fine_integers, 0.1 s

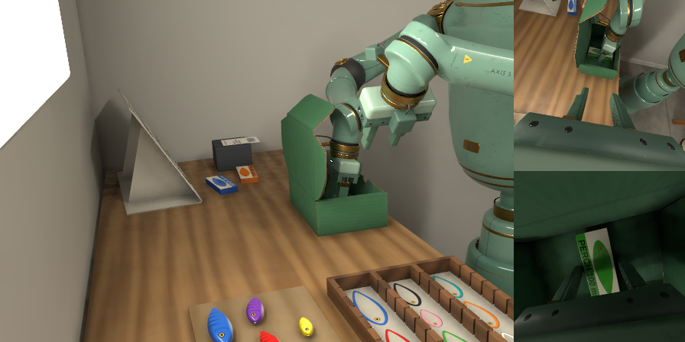R 506 -8 19, 21 -3 -98, -6 -100 1, 66. L 520 261 234, -5 -66 -75, -100 7 0, 40. Base. Camera 945 1111 466, -22 -93 -28, -97 25 -7
50641,-805,1861,31019,-957,3359,6558,51962,26071,23427,17277,-18459,6539,3961,0,0,0

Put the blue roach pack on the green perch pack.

50513,-788,2934,31016,-960,3359,6558,51954,26058,23437,17274,-18453,6545,3961,9,-2,2
